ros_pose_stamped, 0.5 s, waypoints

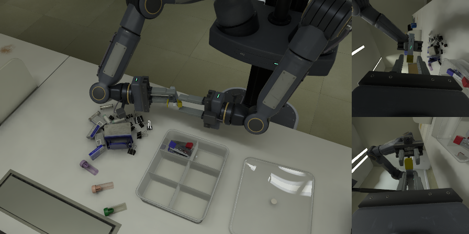R 510 -208 919, -34 94 0, 16 6 -98, 17. L 529 -160 925, 9 -99 -6, 16 7 -99, 36. Camera 1055 98 1631, -53 -29 -80, -43 90 -4
right_pose: {position: {x: 0.5101, y: -0.2076, z: 0.9189}, orientation: {x: -0.684, y: -0.182, z: 0.059, w: 0.704}}
right_gripper: {position: 0.0170}
left_pose: {position: {x: 0.5294, y: -0.1600, z: 0.9247}, orientation: {x: 0.025, y: 0.727, z: -0.681, w: 0.088}}
left_gripper: {position: 0.0360}

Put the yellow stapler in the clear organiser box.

right_pose: {position: {x: 0.5101, y: -0.2078, z: 0.9189}, orientation: {x: -0.683, y: -0.182, z: 0.060, w: 0.705}}
right_gripper: {position: 0.0114}
left_pose: {position: {x: 0.5299, y: -0.1628, z: 0.9244}, orientation: {x: 0.025, y: 0.727, z: -0.680, w: 0.087}}
left_gripper: {position: 0.0300}
